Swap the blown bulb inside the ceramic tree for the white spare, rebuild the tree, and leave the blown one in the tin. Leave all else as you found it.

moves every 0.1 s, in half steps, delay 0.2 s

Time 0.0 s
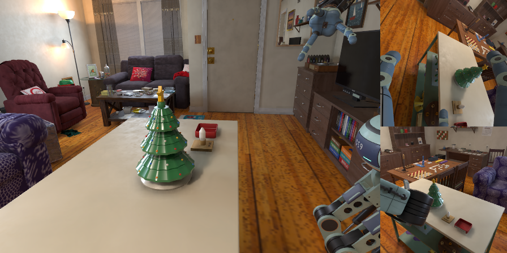C520 R602498431450544425414488550142t500418647i571541647m429541647e687427427

hold
B501501500
B504505500
B508511500
B513516500
B517520500
B520524500
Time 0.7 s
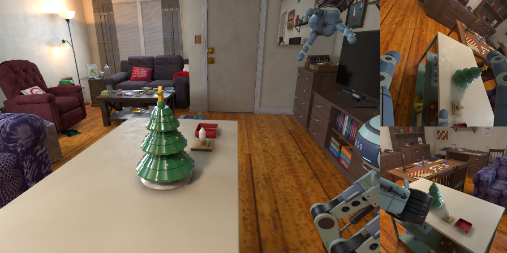C520 R600498430450544425414488550142t500418647i571541647m429541647e685427425

B522528499
B525532499
B527534500
B528535500
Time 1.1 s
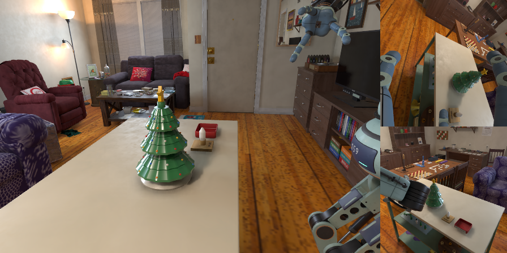C520 R590498421450544425414488550142t500418647i571541647m429541647e675427416

B529536500
B529536500
B529536499
B528535499
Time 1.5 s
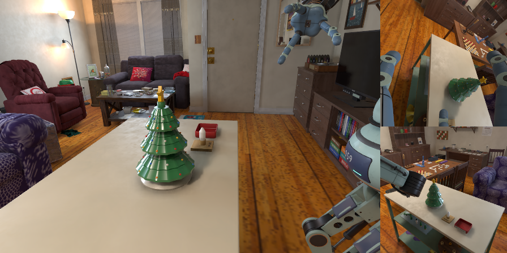C520 R576498408450544425414488550142t500418647i571541647m429541647e661427403

B527533500
B524530500
B521527500
B518523500
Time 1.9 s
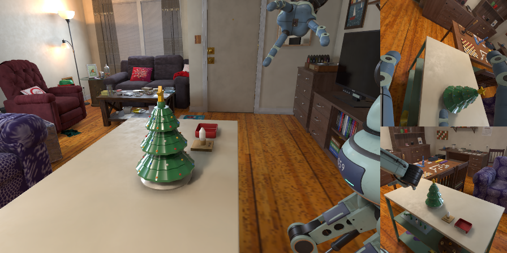C520 R561498394450544425414488550142t500418647i571541647m429541647e646427389

B515518500
B511513500
B507509500
hold
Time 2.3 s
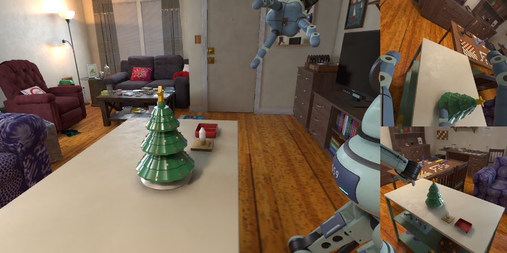C520 R550498384450544425414488550142t500418647i571541647m429541647e635427379

hold
hold
hold
hold
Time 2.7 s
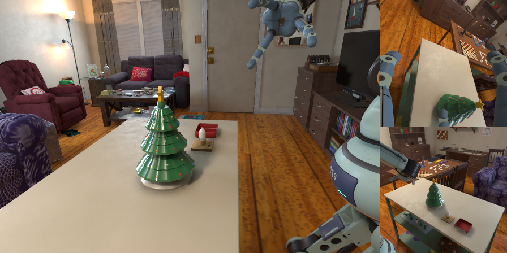C520 R549498383450544425414488550142t500418647i571541647m429541647e634427378

hold
hold
hold
R498518506501506482500t500511500i491495500m509495500
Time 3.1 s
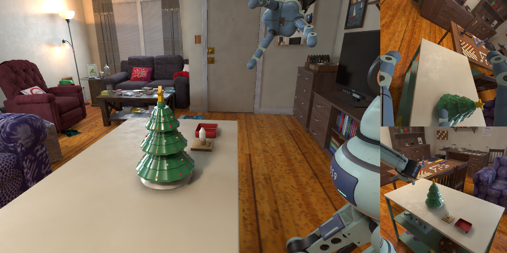C520 R549498383450544425414488550142t500418647i571541647m429541647e634427378

R494538512501514460500t500512500i490494500m510494500
R489558522504526442500t500511500i491495500m509495500
R483570533510538430500t500507499i491495499m509495499
R477570543514548430500t500506500i491495500m509495500
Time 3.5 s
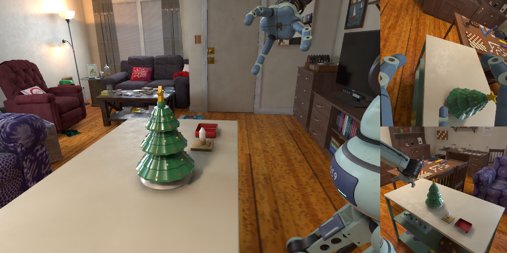C520 R548506386456557431420510559124t500430647i561535647m439535647e633426381

R469564549518556437500t500505500i491495500m509495500
R458556555522564447500t500506500i490494500m510494500
R446546558525570459500t500507500i490494500m510494500
R428532556523574473500t500508500i490494500m510494500
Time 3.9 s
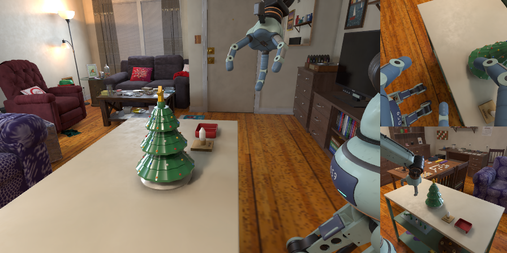C520 R541521397467583455460531586103t500437647i550529647m450529647e627426388

R413518551522576487500t500508500i490494500m510494500
R403502537516572504500t500508500i490494500m510494500
R397488523510566516500t500508500i490494500m511494500
R396476507503558524500t500508500i490494500m510494500
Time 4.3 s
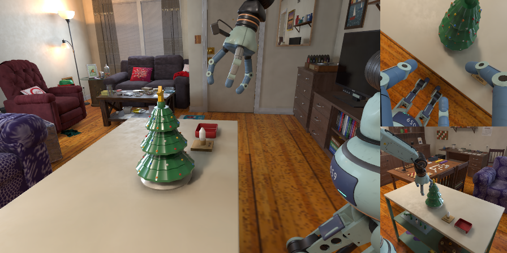C520 R526526408464592484510521597081t500446647i540523647m460523647e621427391

R398470493497552530500t500511500i495497500m505497500
R403466479491542534500t500512500i495497500m504498500
R411462469485534534500t500512500
R433468470485524528500t500502499i494497498m506497498
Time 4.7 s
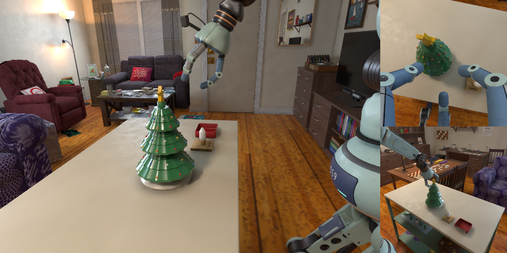C520 R500520408443582504547529584056t500460647i530517647m470517647e612428394

R455478475489516520500t500506498i489494496m511493496
R478488485492508512500t500503499i497498499m503498499
Rt500509498i494496498m507496498
Rt500501501i506504502m494504502
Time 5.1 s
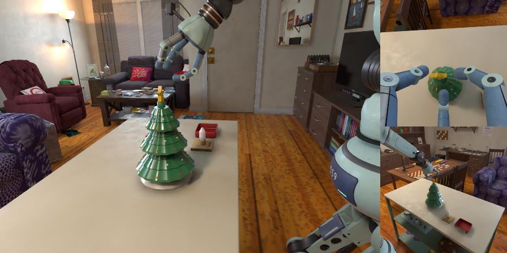C520 R490515403432573505552543574040t500466646i522513645m478513645e609429393

Ri506504502
hold
hold
R498500500500500492500
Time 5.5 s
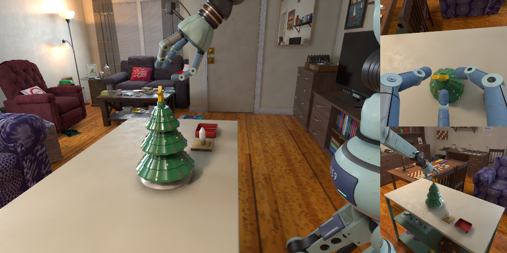C520 R489514403431572505551544574044t500469646i526515646m474515646e609429393

R494502500500500484500
R490504498497500474500
R488506496497500468500
R486506496497500466500
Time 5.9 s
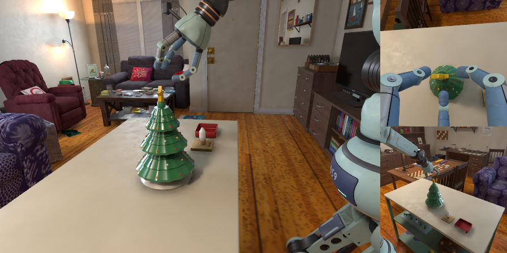C520 R489515403440580504556539573047t500469646i527516647m473516646e605430394

R488508496497500466500
R488508496495500464500
R486506496495500464500
R486508496497500464500
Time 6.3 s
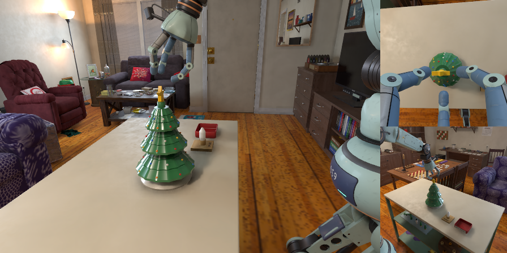C520 R487517402459591502563527573047t500469646i527516647m473516646e597433394

R488508494499500464500
R488508494499500466500
R490510496499500470500
R492522498499500478500
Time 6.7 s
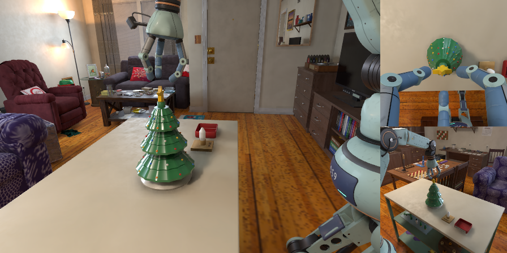C520 R485518401485599500568510572047t500469646i527516647m473516646e581441395

R496536498500500486500
R500550498
R500558498
R500554500
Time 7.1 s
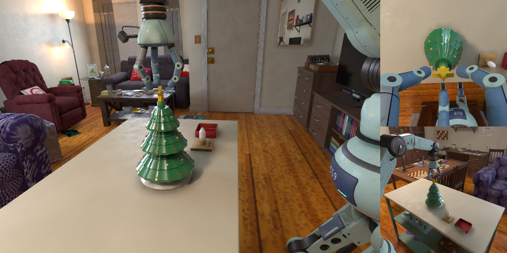C520 R484524400500600500569500572047t500469646i527516647m473516646e570449395

R500544500
R502524500
hold
hold
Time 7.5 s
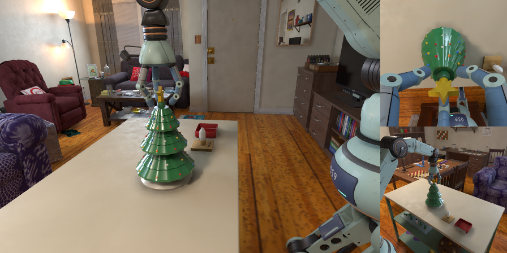C520 R484535400500600500569500572047t500469646i527516647m473516646e568451395

hold
R500502500t500505500i496497500m504498500
R500504500
Rt500505500i496497500m504498500
Rt500505500i496498500m504498500
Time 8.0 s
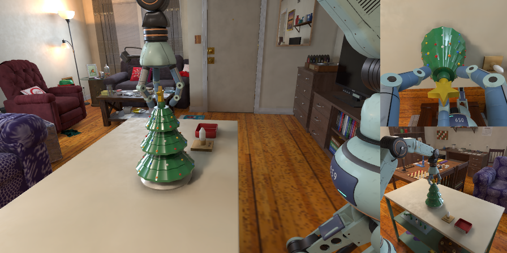C520 R484535400500600500569501572046t500470646i527516647m473516646e568451395

Rt500504500i496498500m504498500
Rt500505500i496498500m504498500
Rt500505500i496498500m504497500
Rt500504500i496498500m504497500
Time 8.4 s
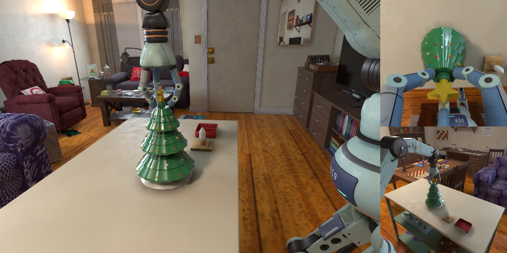C520 R484536400500600500569501572033t500476646i522512647m478513646e568451395

Rt500505500i496497500m504497500
Rt500504500i496497500m504498500
Rt500505500i495497500m504498500
Rt500499500i495498500m500499500
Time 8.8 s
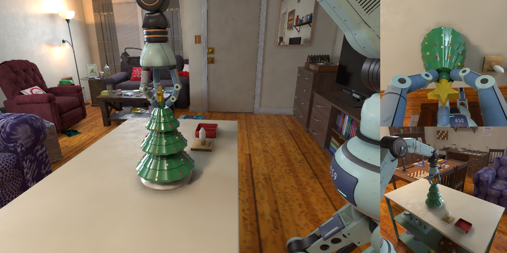C520 R484536400500600500569501572021t500482647i517509647m483510646e568451395

Rt500504498i495497497m505497497
Rt500510495i488493493m513492493
Rt500513494i486492491m515492492
Ri487493492
R500496500t500511495
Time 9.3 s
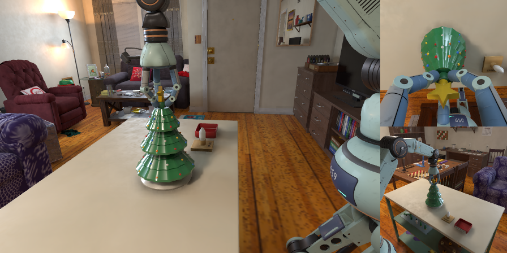C520 R484536400500600500569501572017t500484646i514508646m485509646e568451395

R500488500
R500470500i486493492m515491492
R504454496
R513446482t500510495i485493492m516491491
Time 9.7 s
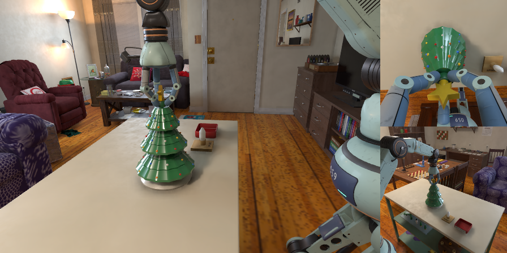C520 R484535400500600500569501572016t500485646i514507646m485509646e568451395

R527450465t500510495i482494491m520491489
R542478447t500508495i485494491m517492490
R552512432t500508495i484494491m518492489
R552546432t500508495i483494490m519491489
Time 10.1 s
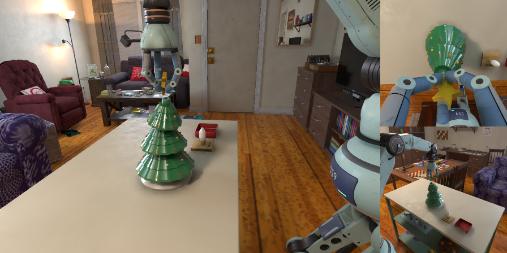C520 R488524395499600500569501572009t500491644i512504644m486506645e575445393

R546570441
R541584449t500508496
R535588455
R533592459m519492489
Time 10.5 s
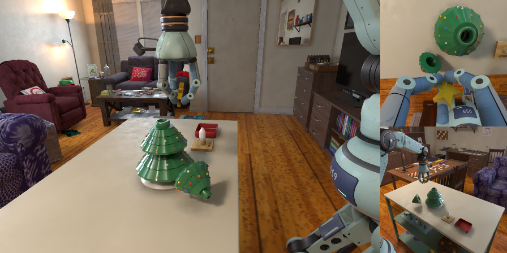C520 R498533382499600500569500572008t500491643i512503644m486506645e580442389

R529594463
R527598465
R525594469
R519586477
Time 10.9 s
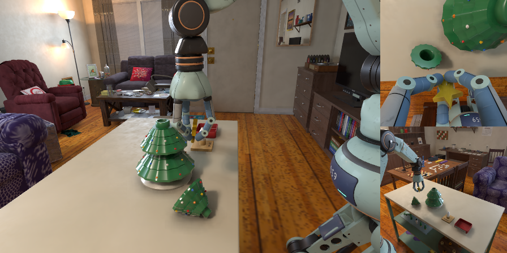C520 R506556372500600500569500572009t500491643i512503644m486506645e575445385

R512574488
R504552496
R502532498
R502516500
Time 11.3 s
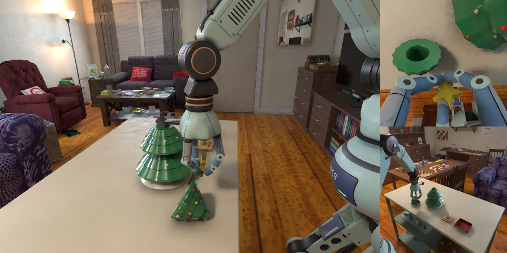C520 R509573368500600500569500572009t500491643i512503644m486506645e569451382

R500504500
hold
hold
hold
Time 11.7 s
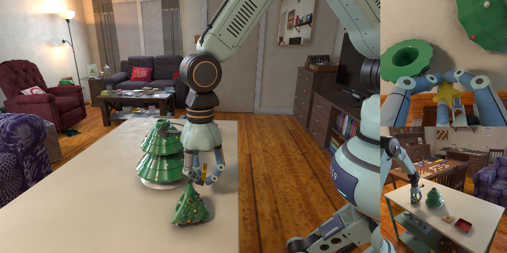C520 R509577368500600500569500572009t500491643i512503644m486506645e568452382

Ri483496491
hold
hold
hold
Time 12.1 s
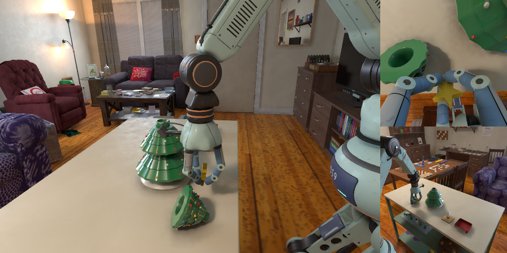C520 R509576368500600500569500572008t500491643i512504644m486506645e568452382

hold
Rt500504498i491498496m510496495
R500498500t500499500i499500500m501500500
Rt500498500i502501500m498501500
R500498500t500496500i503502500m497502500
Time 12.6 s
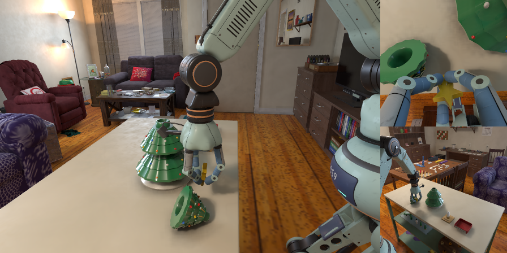C520 R509576368500600500569500572009t500491644i512504644m485506645e568452382

R500498500t500487501i509507501m492506500
R500496500t500477502i519514501m483512500
R500494500t500480502i515511501m487509500
R500490500i510507501m492506501
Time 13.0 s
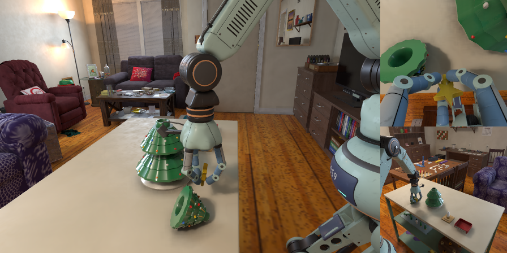C520 R509576368500600500569500572019t500485644i516506645m482509646e568451382

R500476500
R498456500t500498501
R498430500
R498416504500500502500i500501500
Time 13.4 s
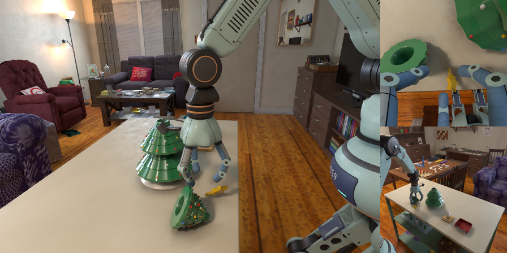C520 R509573368500600500569500572054t500465646i531517646m469518647e570450383

R493424518496500510500
R485442534493502520500
R479456547493502528500
R475466551495502532500
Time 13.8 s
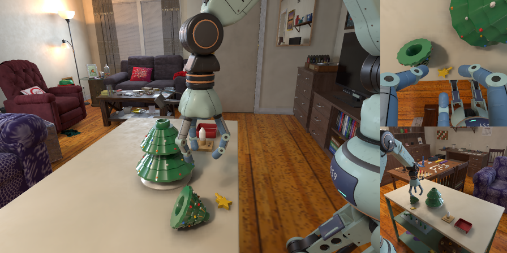C520 R508557369496600499569504572056t500464647i531518646m469518647e579443385

R476472553497504534500
R476472553501504534500
R475472551503504536500
R475472551505504536500
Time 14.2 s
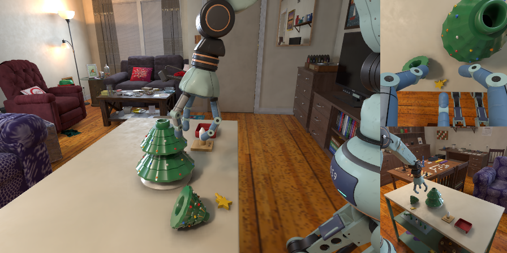C520 R502549380473596495567523570056t500464647i531518646m469518647e589437390

R477474551507504534500
R475474551507504536500
R475474549507504536500
R477476549507504532500
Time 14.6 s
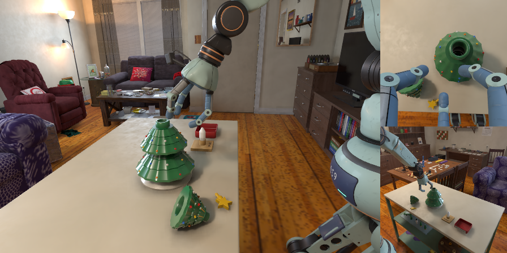C520 R496542392449586499562538569056t500464647i531518646m469518647e595434393

R481480541507504524500
R487486528505502518500
R494492516
hold
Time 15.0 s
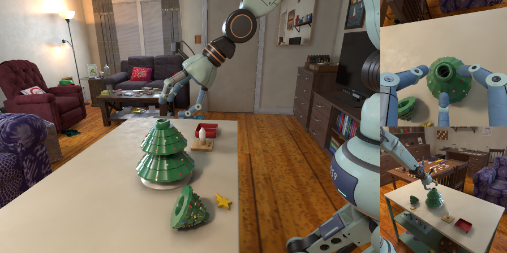C520 R491537401431572504554548570056t500464647i531518646m469518647e598433394

hold
hold
R496504498500500496500
R494506498500500490500
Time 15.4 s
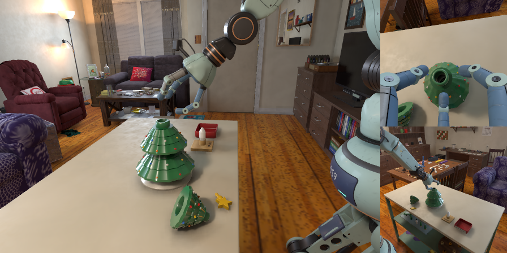C520 R490536403428569505552549570056t500464647i531518646m469518647e598433395

R492508498499500480500
R488508496497500470500
R488510496495500464500
R488510496495500462500
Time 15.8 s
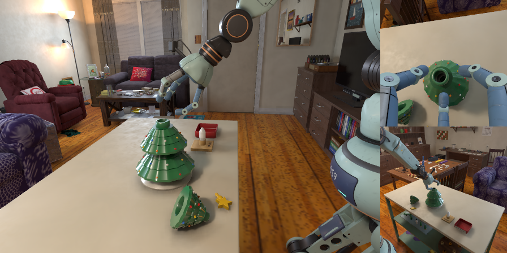C520 R489537403436577505557543570056t500464647i531518646m469518647e595434395

R488510496497500462500
R486510496497500462500
R486512496497500462500
R486512496497500464500
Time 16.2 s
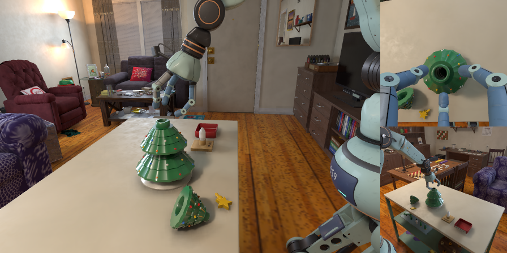C520 R487539402456590502566530569056t500464647i531518646m469518647e588437395

R486512496497500464500
R488512496499500466500
R490516498499502472500
R492518498499502478500
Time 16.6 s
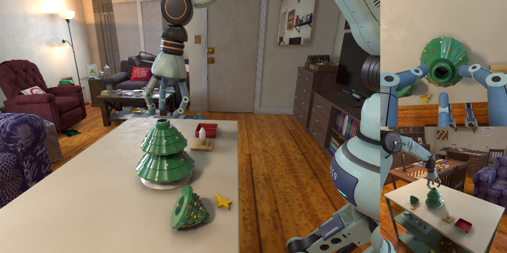C520 R485542401483599500572512568056t500464647i531518646m469518647e575446396

R496526498500500488500
R498532498
R502520500
R502506500
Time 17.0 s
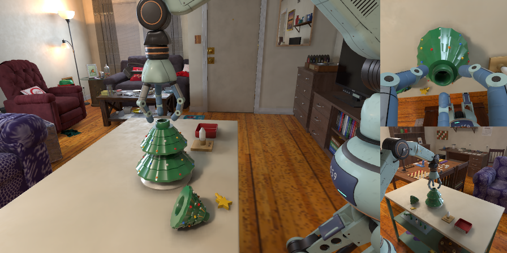C520 R484546400499600500573501568056t500464647i531518646m469518647e565454396

R500500500500500500500
hold
Rt500506500i496498500m505497500
R500504498
